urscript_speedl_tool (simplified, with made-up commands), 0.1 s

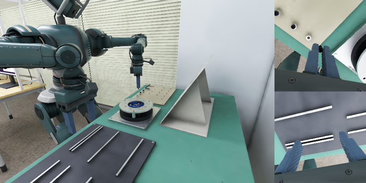R -182 250 401, 0 100 1, -46 1 -89, 71. L -2 275 835, 0 100 0, 0 0 -100, 9. Base. Camera 363, -1 35 94, 100 3 0

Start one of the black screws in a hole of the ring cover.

right: speedl(in_tool([0.000, 0.000, 0.000, 0.00, 0.00, 0.00]), a=5)
right: rq_move(91)
left: speedl(in_tool([0.019, 0.080, -0.003, 0.03, 0.00, -0.69]), a=5)
left: rq_move(255)
set_base([0.000, 0.000, 0.00])
